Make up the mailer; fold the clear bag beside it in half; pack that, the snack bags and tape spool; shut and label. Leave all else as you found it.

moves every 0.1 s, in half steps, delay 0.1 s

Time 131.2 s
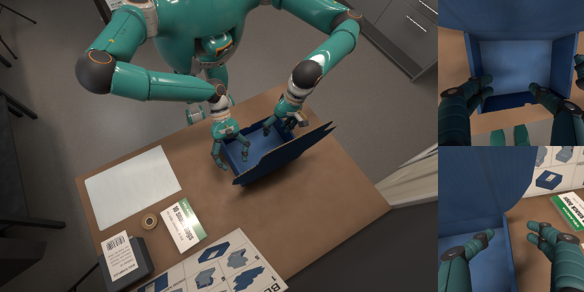C566 R511672311528566431407502464054t500463645i512534646m488534646e429599338 L551669339486597479410479463060t500539645i512462647m488462647e603625410

R438468529525480501500 L503464536477502525500
R440468529525480499500 L502478521487502517500
R445470527523482498500 L502494507
R465482515515488500500
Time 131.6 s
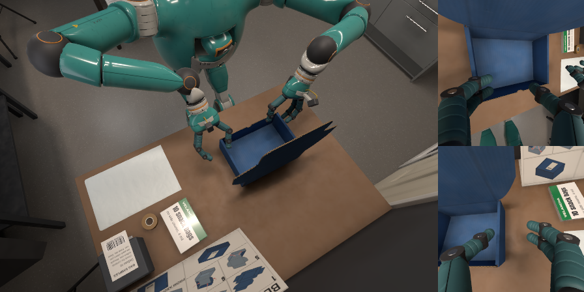C566 R498664318538577449413511452054t500463645i512534646m488534646e405594346 L551661346470588464414458469060t500539645i512462647m488462647e613626424

Re484494512
hold
R502502499500500500500
hold
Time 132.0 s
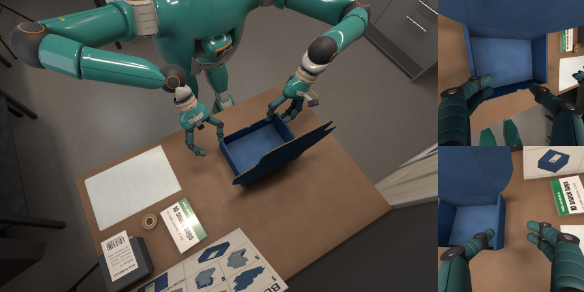C566 R493662321541580456416514448054t500463645i512534646m488534646e398594350 L552661346469588465415458469060t500539645i512462647m488462647e613627424

hold
hold
R499502502 L500504500
hold
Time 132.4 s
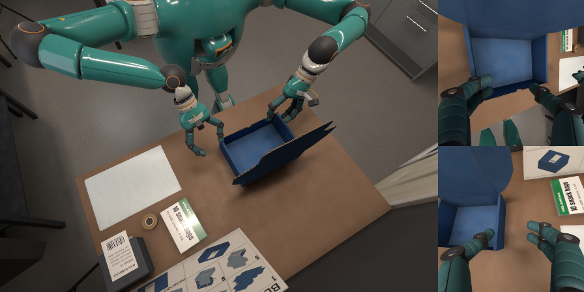C566 R493662320541580456416514448054t500463645i512534646m488534646e398594350 L551661346469588464415458469060t500539645i512462647m488462647e613627424

hold
L500502500
hold
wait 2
B500498500
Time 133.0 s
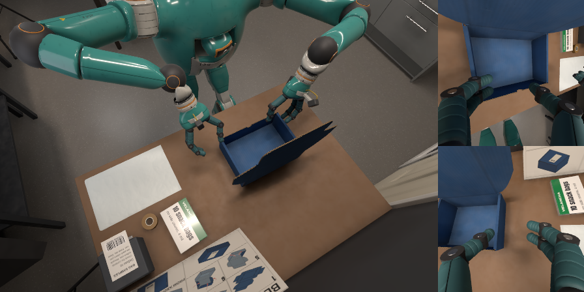C566 R493662321541580456416514448054t500463645i512534646m488534646e398594350 L551661346469588464415458469060t500539645i512462647m488462647e613627424

B499495500
B498493501
B498490501
R499500502 B498488501
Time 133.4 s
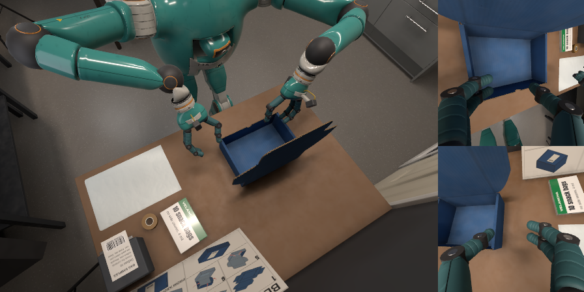C566 R491662320541580456416514448054t500463645i512534646m488534646e396594350 L549661346469588464415458469060t500539645i512462647m488462647e612627424

B498486500
B497484501
B497481501
B496479501
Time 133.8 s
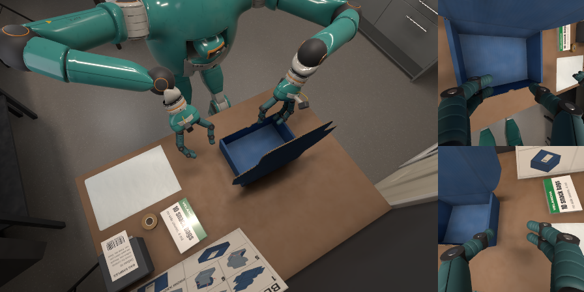C566 R485662318541580456416514448054t500463645i512534646m488534646e391594348 L543662344469588464415458469060t500539645i512462647m488462647e606627422

B496477501
B496475502
B496473502
B495472501
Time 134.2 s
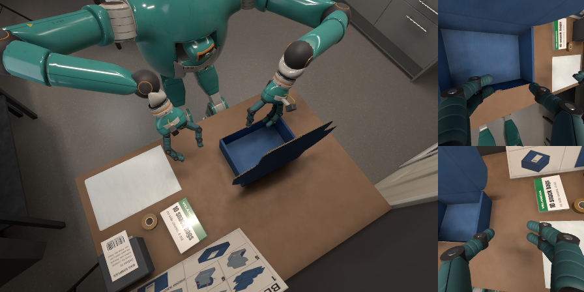C566 R475662316541580456416514447054t500463645i512534646m488534646e381594345 L534661341470588464415458469060t500539645i512462647m488462647e596627420

B494470501
B494468502
B495467502
B495466502
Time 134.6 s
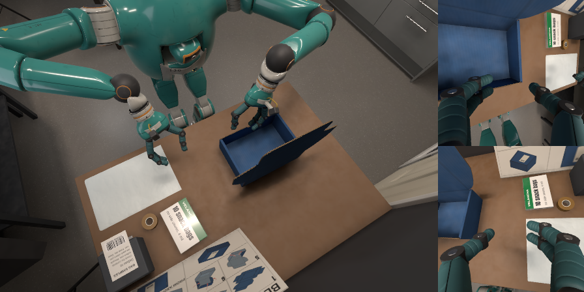C566 R463662312541580456416514447054t500463645i512534646m488534646e369594341 L521661338470588464415458468060t500539645i512462647m488462647e583627417

B494464502
B493463502
B493463502
B493462502
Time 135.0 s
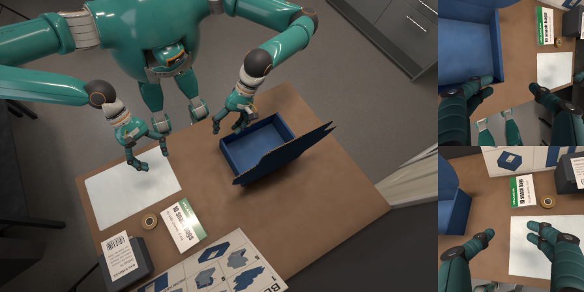C566 R448662308542580456417514446054t500463645i512534646m488534646e355594336 L506661334470588464415458468060t500539645i512462647m488462647e568627413

B493461502
B494460502
B494460502
B493460503
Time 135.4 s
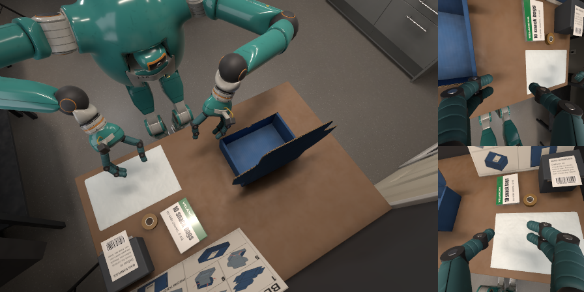C566 R432662303542580457417514446054t500463645i512534646m488534646e339594330 L490661329470588464415458467060t500539645i512462647m488462647e552627409

B493460503
B493461502
B493461502
B493461502
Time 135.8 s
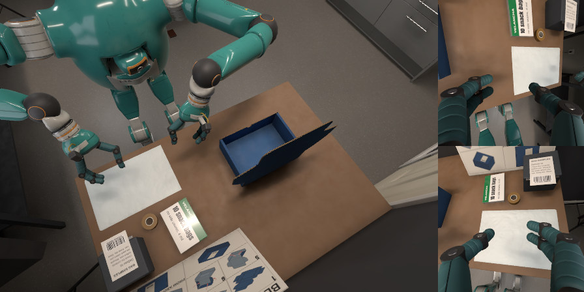C566 R416662298542580457418514445054t500463645i512534646m488534646e322594324 L474661325471588463416458467060t500539645i512462647m488462647e535627405

B493461502
B494462502
B494463502
B494464502
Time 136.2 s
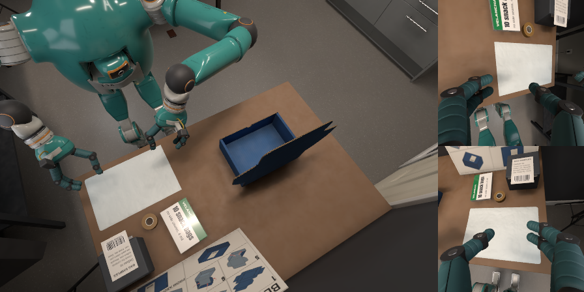C566 R401662293543580457418514445054t500463645i512534646m488534646e306594319 L458661320471588463416458466060t500539645i512462647m488462647e519627401

B494466502
B494467502
B494468502
B495469502
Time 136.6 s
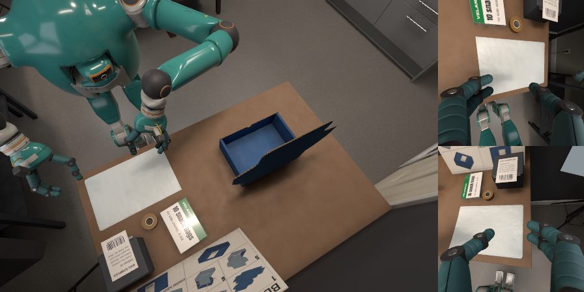C566 R387662288543580458418514444054t500463645i512534646m488534646e292594314 L444661316471588463416458466060t500539645i512462647m488462647e504627397

B495471501
B495473501
B496475502
B496477502
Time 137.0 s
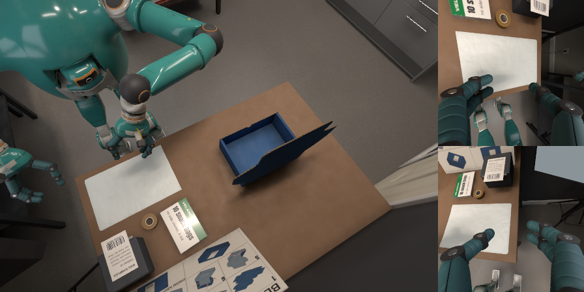C566 R375662284543580458418514444054t500463645i512534646m488534646e280594309 L432661312471588463416458465060t500539645i512462647m488462647e492627394

B496478501
B496480501
B497483501
B498486501
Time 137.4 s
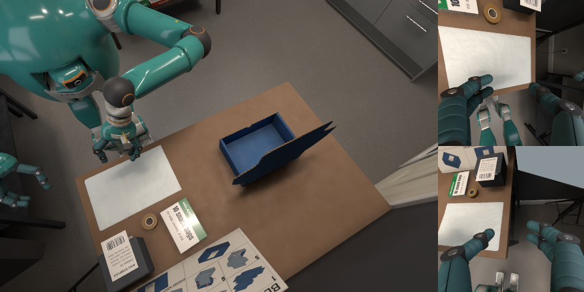C566 R367662281543580458419514444054t500463645i512534646m488534646e272594306 L424661310471588463416458465060t500539645i512462647m488462647e483627391

B498488500
B498490500
B499492501
B499494501
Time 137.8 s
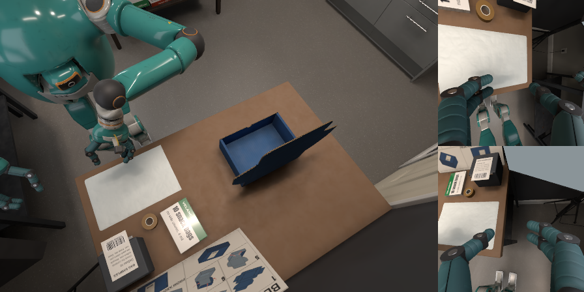C566 R362662280543580458419514443054t500463645i512534646m488534646e266594304 L419661308471588463416458465060t500539645i512462647m488462647e477627390

hold
hold
hold
hold
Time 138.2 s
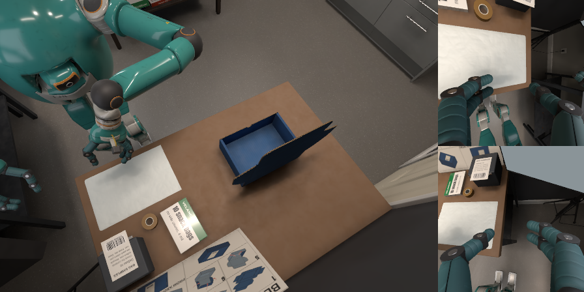C566 R362662280543580458419514443054t500463645i512534646m488534646e265594303 L418661308471588463416458465060t500539645i512462647m488462647e476627389

hold
R504516495509500488500t500503500i500497500m500497500 L511510497499500510500t500497500i500503500m500504500
R508530492520502479500t500510500i500496500m500495500 L522520494499502520500t500495500i500505500m500505500
R509536488523502475500i500496500 L527524493499504525500t500495500i500505500m500505500
